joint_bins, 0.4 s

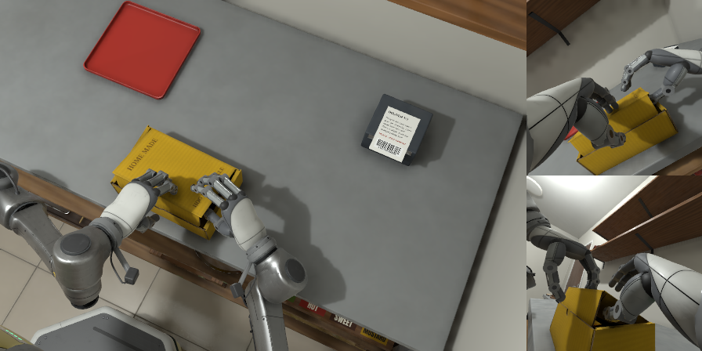R joints 4 51 -34 103 -5 39 71, 510 -180 120, 21 91 -36, 45 24 86, 40, tips 13 19 134, 25 76 136, 7 76 136, -12 77 131. L joints 43 7 -80 121 -21 -111 83, 464 -115 118, 40 -9 -91, -91 5 -41, 50, tips 13 -18 134, 25 -84 135, 7 -84 135, -11 -85 132. Torso joints 749. Base. Camera 202 -469 1253, 33 16 -93, 42 -91 -1

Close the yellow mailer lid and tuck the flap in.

119 142 139 118 138 149 129 95 127 127 128 128 128 128 128 128 128 128 128 128 128 128 128 128 128 128 128 121 128 128 128 128 128 128 128 128 128 128 128 128 128 128 128 128
